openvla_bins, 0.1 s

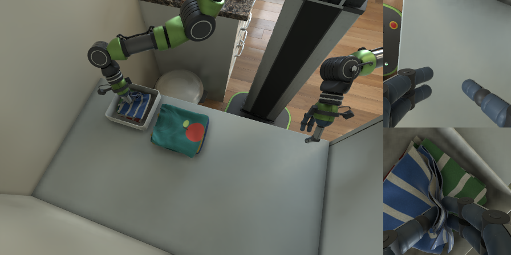R -281 -137 893, -3 23 97, -47 -86 19, 0, tips 0 -13 144, 12 2 146, -12 3 147. L 414 22 722, 0 61 79, -21 77 -60, 33, tips 0 26 145, 12 -24 146, -12 -25 147. Base. Camera 831, -5 -37 -93

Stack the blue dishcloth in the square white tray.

128 128 130 132 127 130 1 128 128 128 128 128 128 128 128 128 128 128 128 128 128 128 66 128 128 128 128 128 128 128 128 128 128 128 128
